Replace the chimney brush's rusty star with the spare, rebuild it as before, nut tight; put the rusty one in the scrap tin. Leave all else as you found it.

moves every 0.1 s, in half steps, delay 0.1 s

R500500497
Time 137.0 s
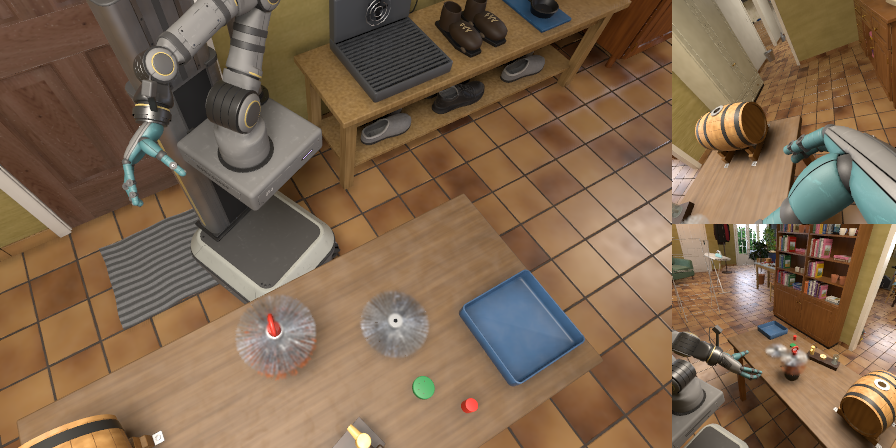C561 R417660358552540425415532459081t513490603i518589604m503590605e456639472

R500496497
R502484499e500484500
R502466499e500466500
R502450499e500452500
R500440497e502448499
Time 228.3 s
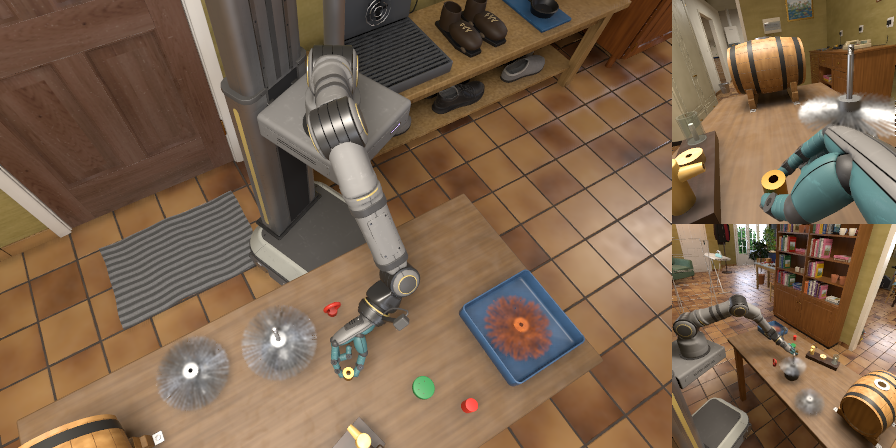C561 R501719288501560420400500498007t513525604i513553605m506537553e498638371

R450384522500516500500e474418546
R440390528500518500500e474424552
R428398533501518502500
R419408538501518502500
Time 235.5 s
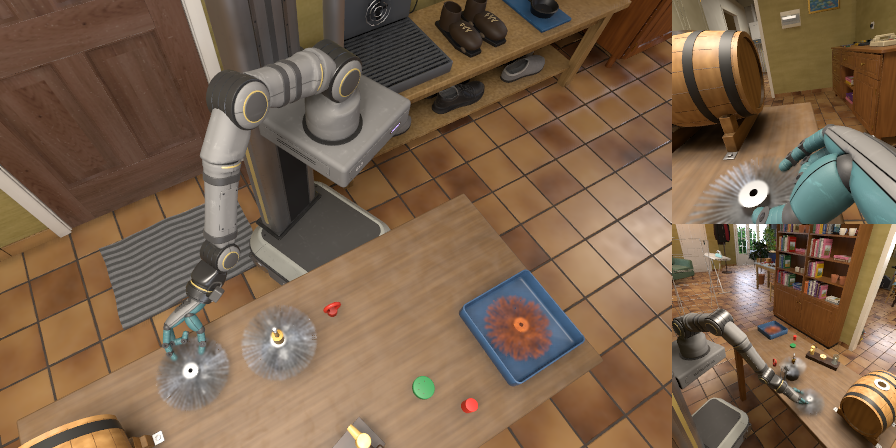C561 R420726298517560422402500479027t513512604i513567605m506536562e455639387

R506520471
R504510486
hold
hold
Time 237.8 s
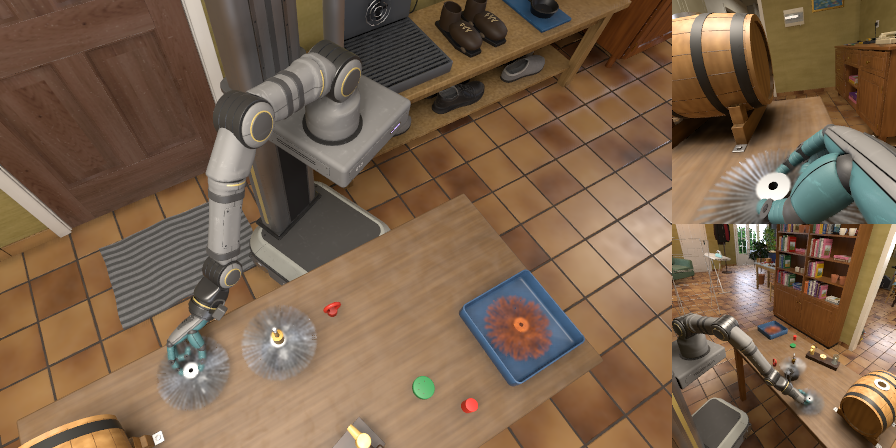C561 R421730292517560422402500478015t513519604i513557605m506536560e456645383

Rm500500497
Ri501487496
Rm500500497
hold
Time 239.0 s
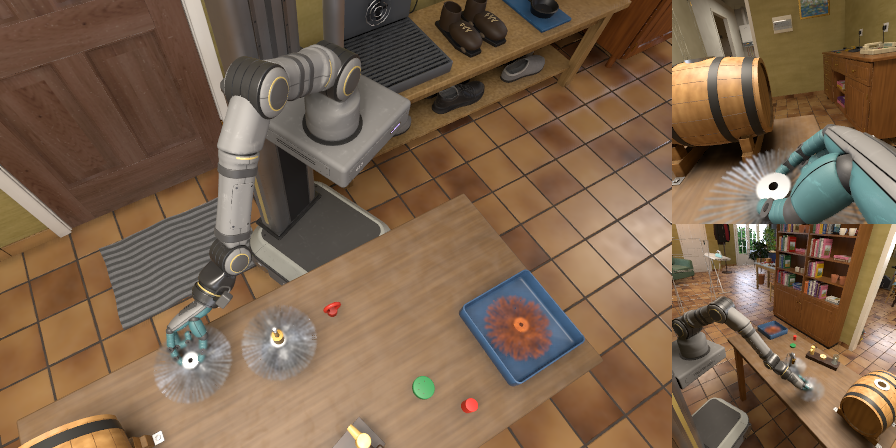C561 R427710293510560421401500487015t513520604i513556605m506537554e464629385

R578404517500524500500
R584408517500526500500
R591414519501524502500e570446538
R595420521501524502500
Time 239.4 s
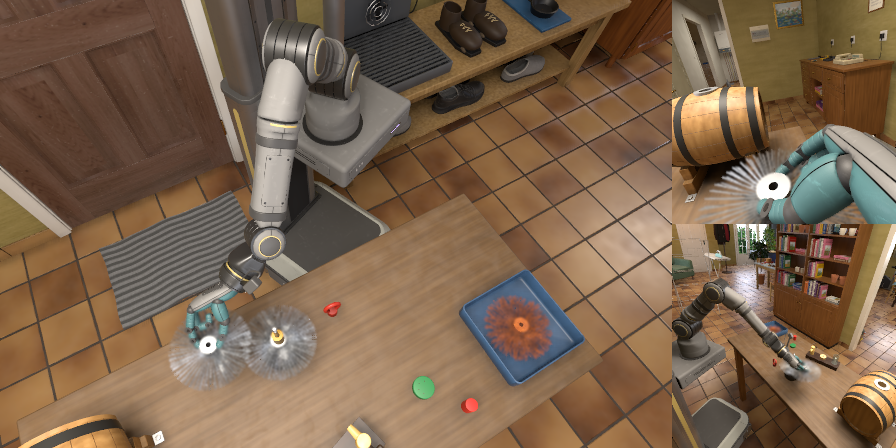C561 R440692296498560420400500502015t513520604i513556605m506537554e481614390

R599430523500522500500
R603442524502520499500
R599460523502518499500
R585484519503514500500
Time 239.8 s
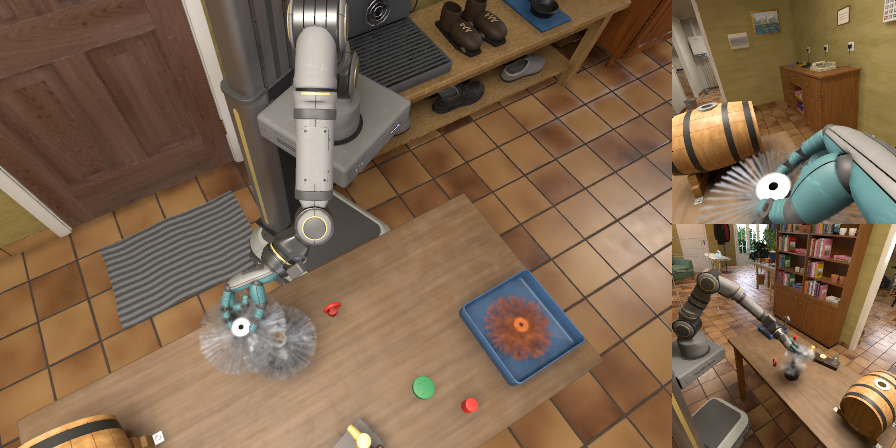C561 R458680301488560421401500516015t513520604i513556605m506537554e490607397

R561508513
R536530505500504500500
R514532501
R504520499
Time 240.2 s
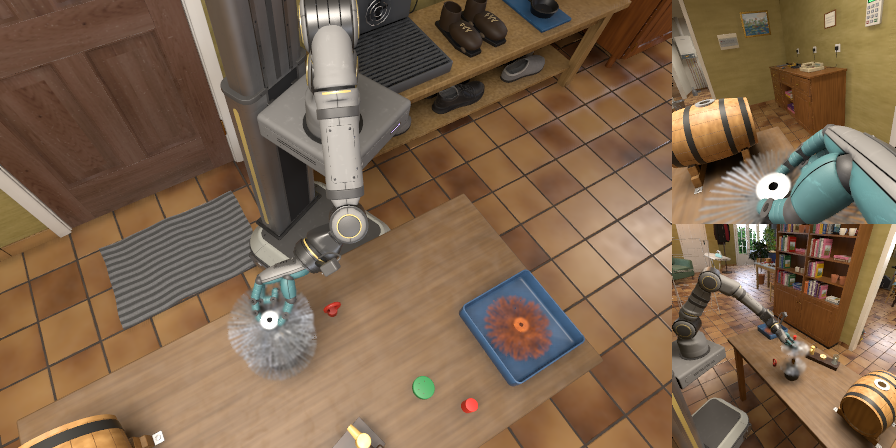C561 R468682303484560422402500521015t513520604i513556605m506537554e494607397

hold
R500500500
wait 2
R500502500
R499506498t502514497m500501499
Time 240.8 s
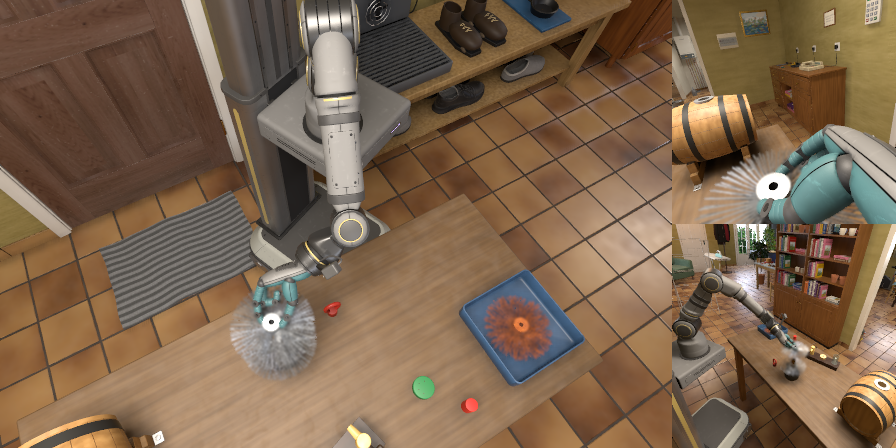C561 R468684303483560422402500521015t513520604i513556605m506537554e494608395

R499510498
R499512498501500502500
R500512500
R500512500
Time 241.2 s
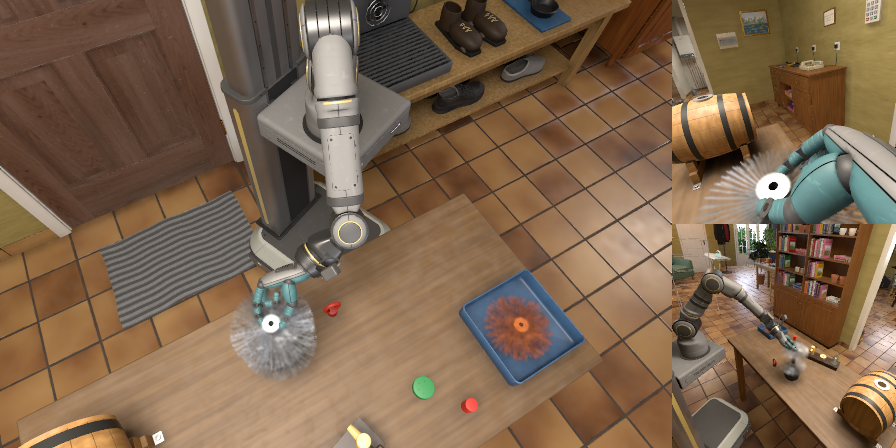C561 R467685303483560422402500521015t513520605i513556605m506538553e494608394

R500510500
hold
hold
R501500502
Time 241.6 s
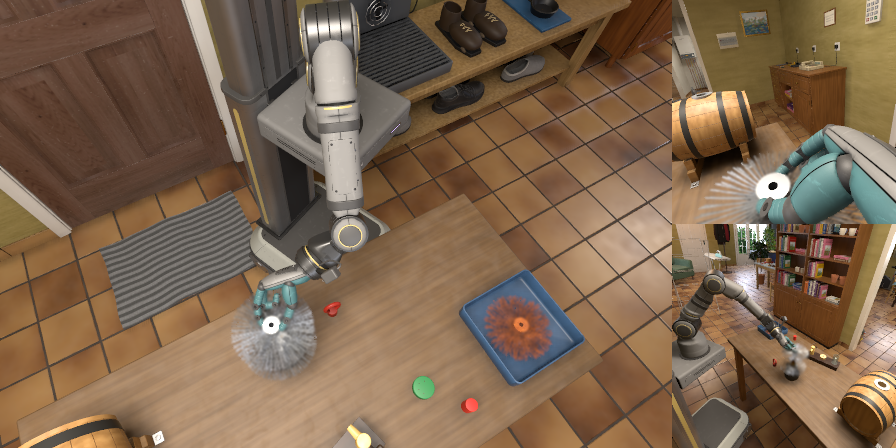C561 R467687303483560422402499521015t513519605i513556605m506538553e494609393

hold
hold
R502518499
R502538499
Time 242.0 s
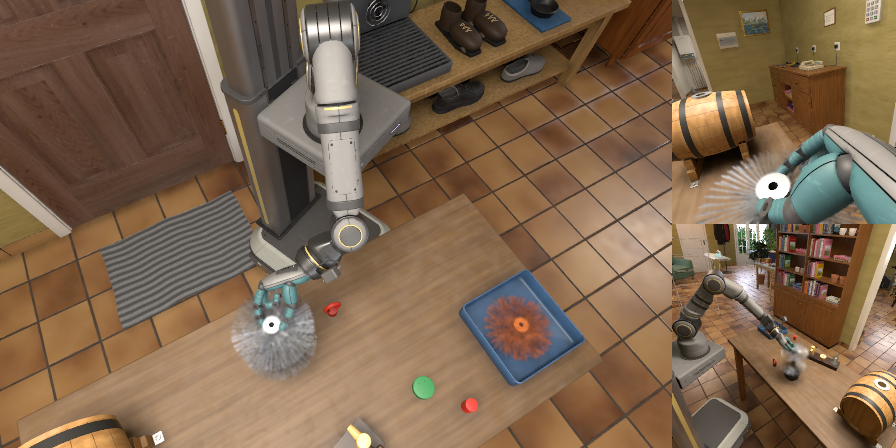C561 R467688303483560422402499521015t513519605i513556605m506538553e494609393

R502550499
R500544500
R500528500
hold
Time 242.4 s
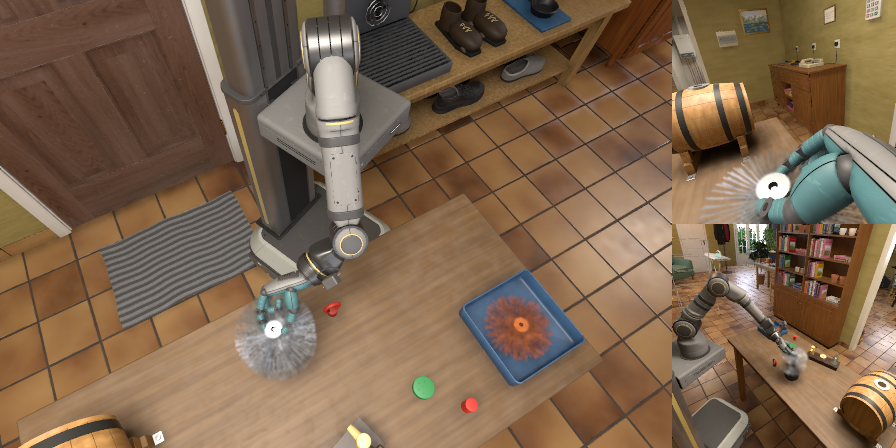C561 R467695303483561422402499521015t513519605i513556605m506538553e495613389

hold
R500500500
hold
hold
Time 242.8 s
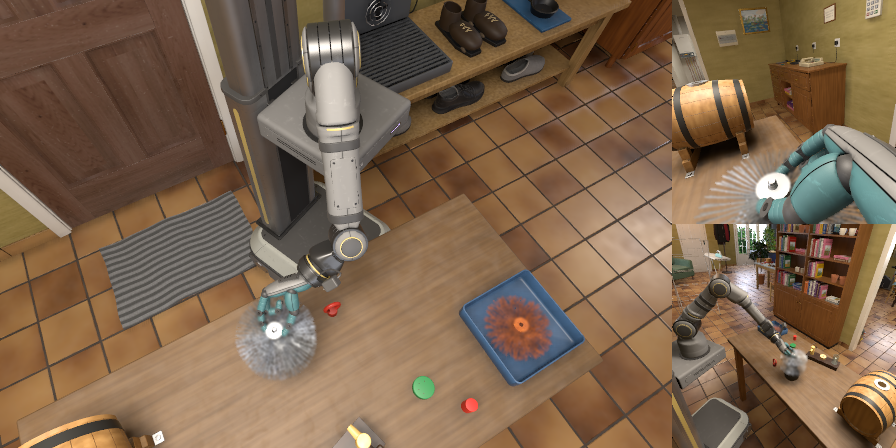C561 R467697303483560422402499521015t514519605i513556605m506538553e495613388

hold
R500500500
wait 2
R500502500t501507499i501494499
R500502500497500500500t499500500i499500500
Rt500499500i500501500
R501498502500500500500t500499500i500502500
R503486516t500498500i501502500
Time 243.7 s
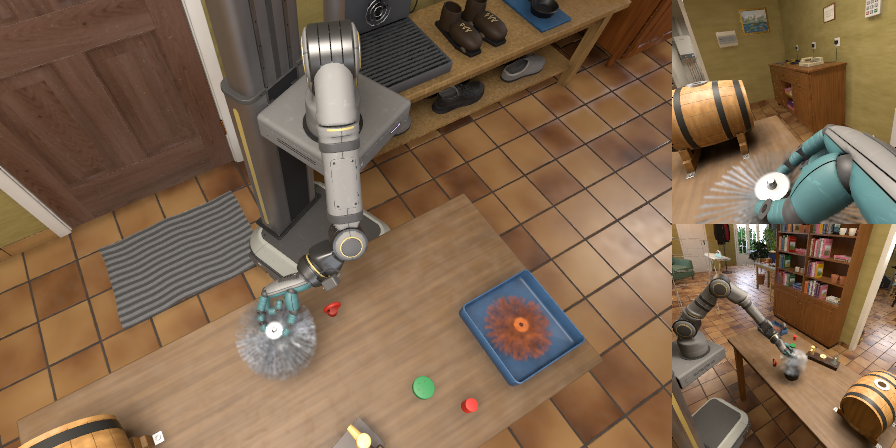C561 R467697303483560421402500521018t514517605i512558605m506538553e495614388

R509474532503498500500t500498500i500503500
R518464551508486506500t500493500i500508500m500499503
R527462556513470512500t499494500i500508500m500498506
R536470551519456518500t499496500m500498506
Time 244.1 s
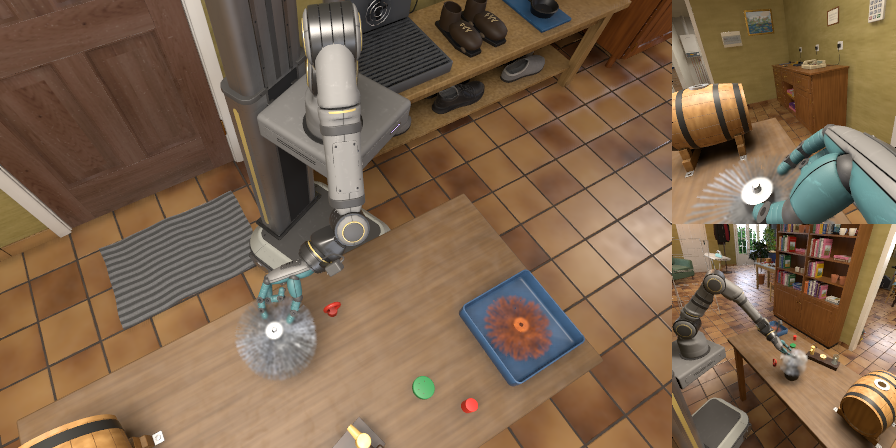C561 R469692309486562423401497516025t514513605i513563605m506537554e495609393

R543482540522446523500m500500506
R545496530524442524500
R545504524524442524500
R543510519524442524500m500500502
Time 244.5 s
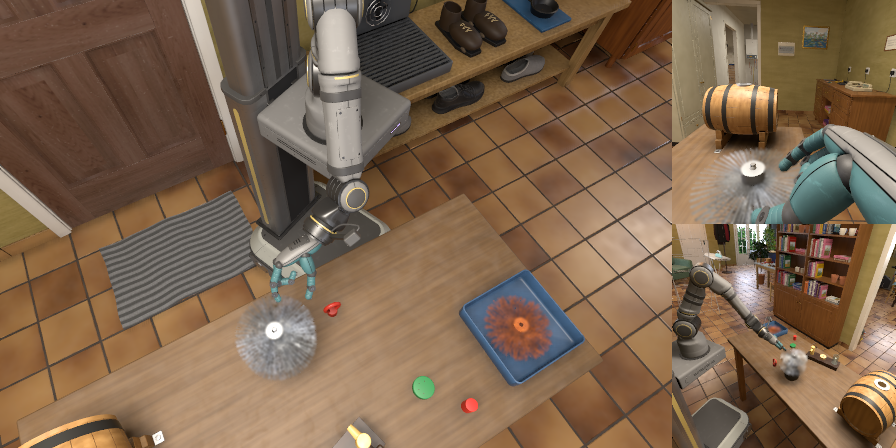C561 R477690317501571430403483481029t513511605i513567605m506537561e496602405

R540514516524442524500
R537520513524442524500
R533524511522442523500
R531528508522442523500
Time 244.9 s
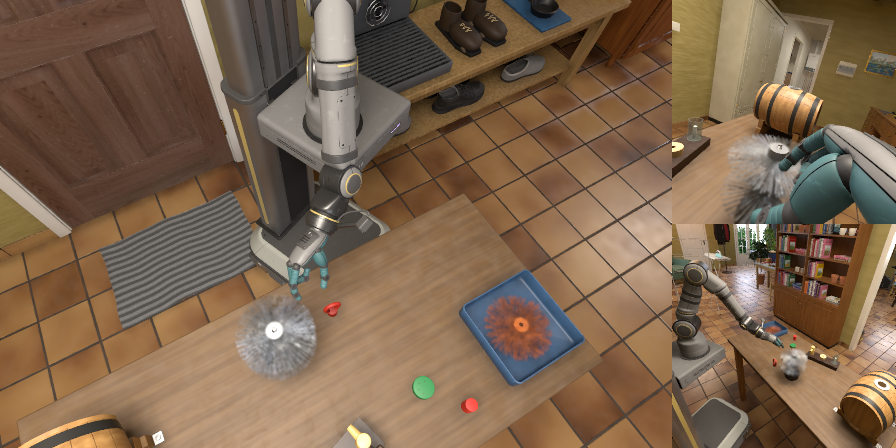C561 R485693320513582444420475445029t513511605i513567605m506537563e495600409

R528532508524442524500
R525534505524442524500
R524536503524442524500
R520540501524442524500e473510478
